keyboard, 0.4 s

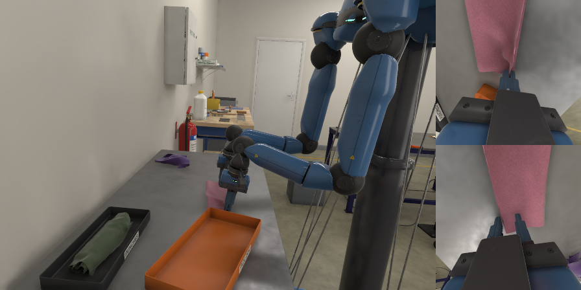R 55 454 1126, -12 99 0, -99 -12 -3, 30. L 60 444 886, -17 99 1, 98 17 -8, 2. Base. Camera 469, 1 24 97, 100 -5 0

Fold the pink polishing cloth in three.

L> d3 s5 j7 x2
